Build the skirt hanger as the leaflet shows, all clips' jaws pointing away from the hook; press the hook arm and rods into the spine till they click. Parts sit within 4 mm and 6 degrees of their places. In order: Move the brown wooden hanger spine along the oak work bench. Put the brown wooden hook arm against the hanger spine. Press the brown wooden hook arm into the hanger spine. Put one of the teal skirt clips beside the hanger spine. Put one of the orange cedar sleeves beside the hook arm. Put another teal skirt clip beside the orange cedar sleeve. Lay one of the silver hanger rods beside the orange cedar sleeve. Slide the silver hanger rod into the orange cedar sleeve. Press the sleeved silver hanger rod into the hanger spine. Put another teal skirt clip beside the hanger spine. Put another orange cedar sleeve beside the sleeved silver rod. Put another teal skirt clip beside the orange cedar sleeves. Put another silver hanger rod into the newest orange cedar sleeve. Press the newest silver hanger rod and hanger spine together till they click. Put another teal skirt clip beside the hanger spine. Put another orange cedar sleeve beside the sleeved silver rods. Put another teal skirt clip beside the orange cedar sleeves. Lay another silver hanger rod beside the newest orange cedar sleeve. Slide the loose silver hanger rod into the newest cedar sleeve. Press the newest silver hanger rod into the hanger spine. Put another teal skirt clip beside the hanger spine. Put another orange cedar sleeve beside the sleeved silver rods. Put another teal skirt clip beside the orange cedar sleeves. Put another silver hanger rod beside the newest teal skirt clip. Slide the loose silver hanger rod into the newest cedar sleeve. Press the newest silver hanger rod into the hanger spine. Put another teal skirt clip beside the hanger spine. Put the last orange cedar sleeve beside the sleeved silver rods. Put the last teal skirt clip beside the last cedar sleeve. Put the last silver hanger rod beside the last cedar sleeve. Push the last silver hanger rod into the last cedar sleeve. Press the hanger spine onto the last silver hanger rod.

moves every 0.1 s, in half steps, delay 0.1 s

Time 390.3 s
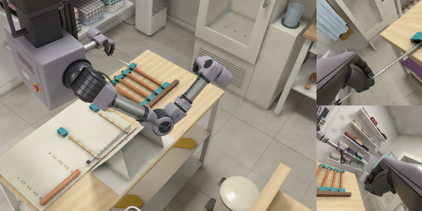C547 R558772566482587546468450581000t514540624i521550625m505550624r488541560l473539555e515773484 L440853691498600501441500419003t516462624i521444625m505444625r488457556l472459551e385793603

hold
hold
hold
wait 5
L493500504t502484494i499512495
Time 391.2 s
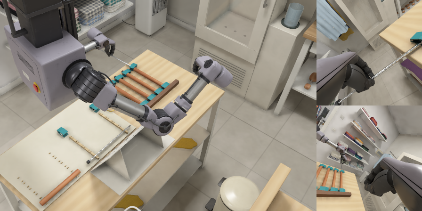C547 R558772566482587546468450581000t514540624i521550625m505550624r488541560l473539555e515773484 L440853691498600501441500419003t516462624i521444625m505444625r488457556l472459551e385793602

L489500509
L490500507
hold
L500500500
